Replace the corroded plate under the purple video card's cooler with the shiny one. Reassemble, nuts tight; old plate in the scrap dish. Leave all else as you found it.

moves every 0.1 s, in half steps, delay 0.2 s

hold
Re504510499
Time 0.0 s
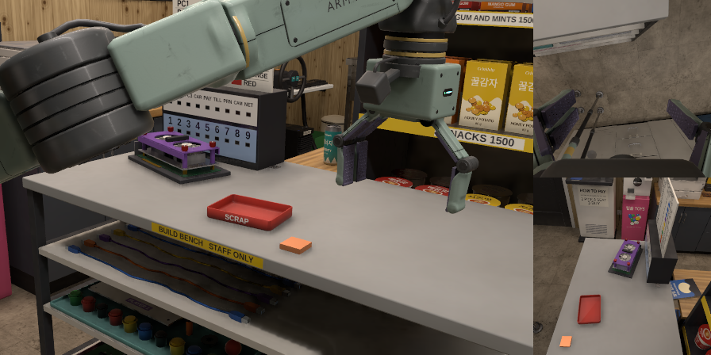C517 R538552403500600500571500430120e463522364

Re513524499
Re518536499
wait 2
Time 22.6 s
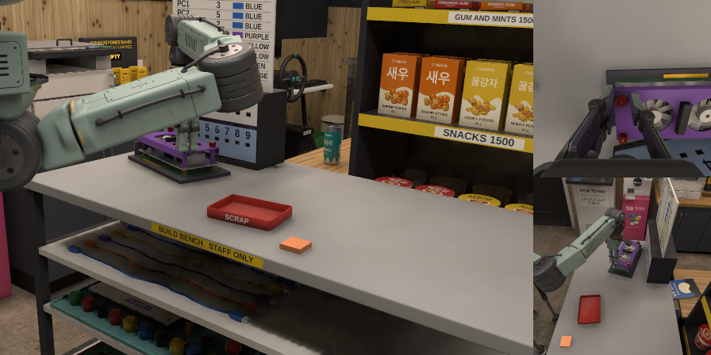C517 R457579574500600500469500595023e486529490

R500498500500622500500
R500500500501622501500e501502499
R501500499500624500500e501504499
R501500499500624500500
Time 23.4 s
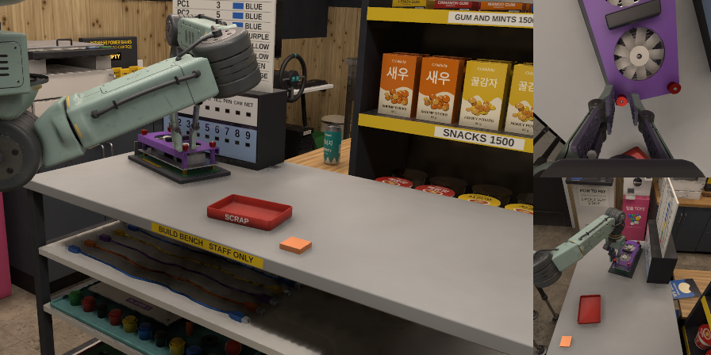C517 R457579574500600500598500519023e485526488

R500500500499622501500e501502499
R500500500500622500500e501500499
R499500499500620500500e503508500
R499500499500620500500
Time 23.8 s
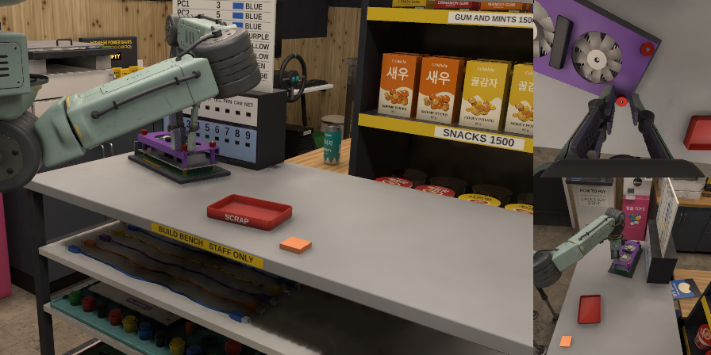C517 R457579574500600500568500427023e485526489

R500500500501622501500e500498497
R500500500500624500500e503506500
R500500500500620500500
R499500501500622500500
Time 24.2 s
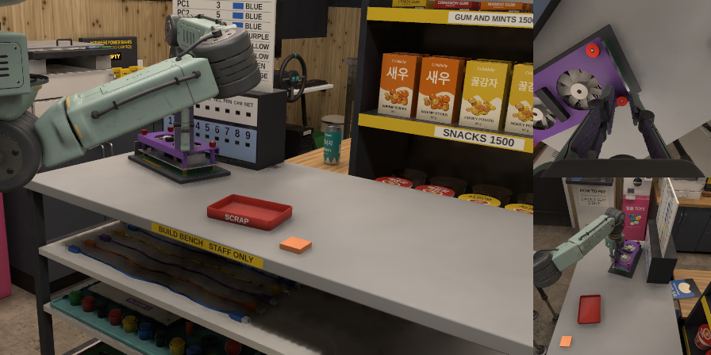C517 R457579574500600500486500401023e485527488

R499500501500616500486e488464492
R500500500501574501500
R501500499500528500500
hold
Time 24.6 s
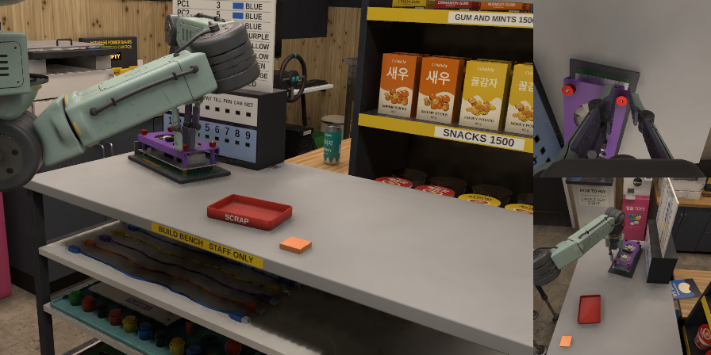C517 R457579574500600500424500435020e483522488

R500500500
hold
hold
hold
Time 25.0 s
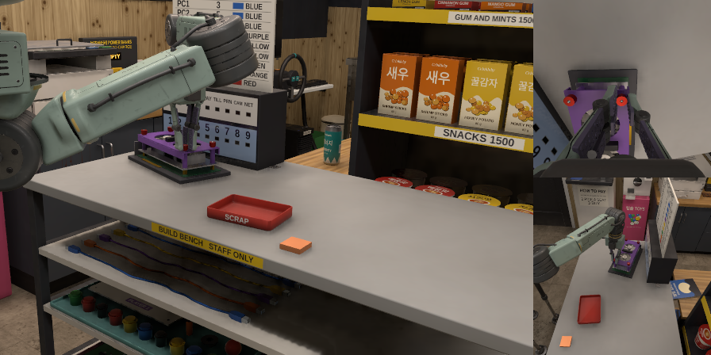C517 R456579574500600500420500439014e483521488

hold
R500500500500450500500
R501500499500400500500e513532505
R501500499500380500500
R501500499500378500500e511536506
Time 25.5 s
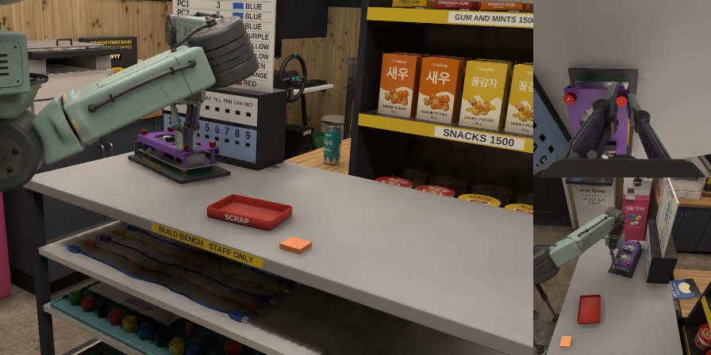C517 R457579574500600500446500416014e485525488

R500500500500376500500
R500500500500380500500e508532509
R500500500500380500500
R500500500500380500500e505528509
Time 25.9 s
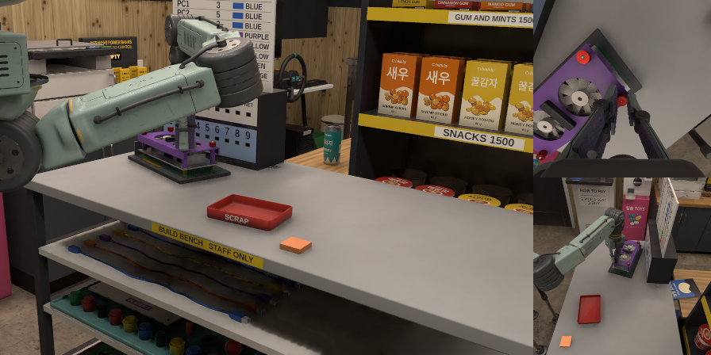C517 R457579574500600500523500403014e487533490

R501500501500378500500e503520509
R501500501500376500500e499496501
R500500500500380500500e499496501
R500500500500378500500e500500500
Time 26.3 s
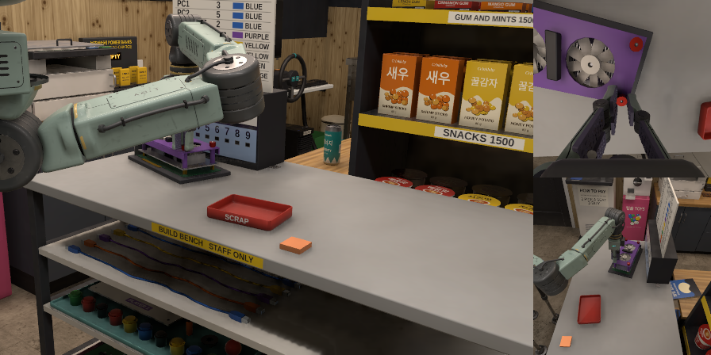C517 R457579574500600500594500466014e488536491

R500500500500376500500e499496501
R499500501500378500500e500502503
R499500501500378500500e500502503
R499500501500378500500e499494499
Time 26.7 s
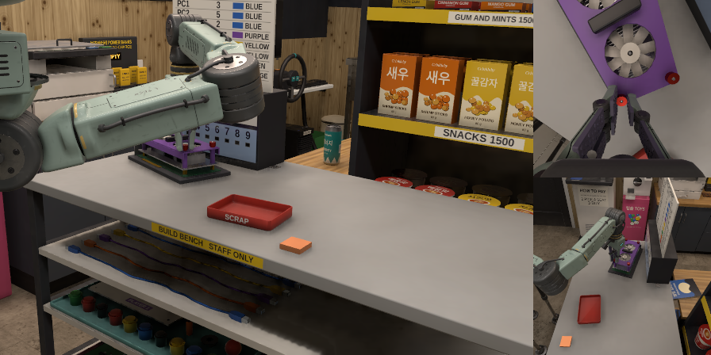C517 R457579574500600500590500543014e488536491

R500500500500378500500e500502500
R500500500500378500500e501508501
R500500500500378500500e500496497
R497500500501378499500e500500500
